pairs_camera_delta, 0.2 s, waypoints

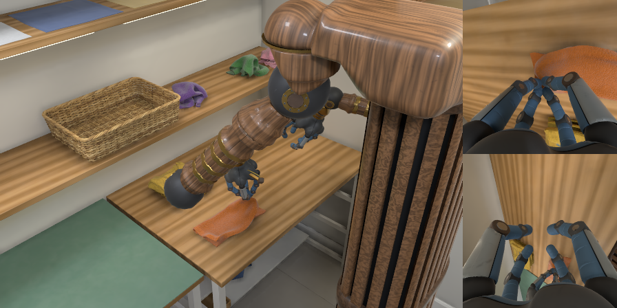R 257 -69 1843, -39 47 79, -6 84 -53, 49, tips 0 -35 179, 34 0 179, 0 34 179, -35 0 179. L 64 155 1760, 22 71 67, -3 69 -72, 2, tips 0 18 177, 7 0 180, -5 -3 180, -14 3 174. Base. Camera 1196, -3 -83 -55

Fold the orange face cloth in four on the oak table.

R: position x=+0 y=+0 z=+0 grip=+1 thumb thumb_x=+0 thumb_y=+0 thumb_z=+0 index index_x=+0 index_y=+0 index_z=+0 middle middle_x=+0 middle_y=+0 middle_z=+0 ring ring_x=+0 ring_y=+0 ring_z=+0 | L: position x=+12 y=+3 z=+14 rotation rx=-0.4 ry=-0.4 rz=+0.3 grip=-2 thumb thumb_x=+0 thumb_y=-28 thumb_z=-19 index index_x=-44 index_y=-1 index_z=-41 middle middle_x=+4 middle_y=+45 middle_z=-41 ring ring_x=+34 ring_y=-3 ring_z=-26 | base forward=+0 left=+0 turn_left=+0.0
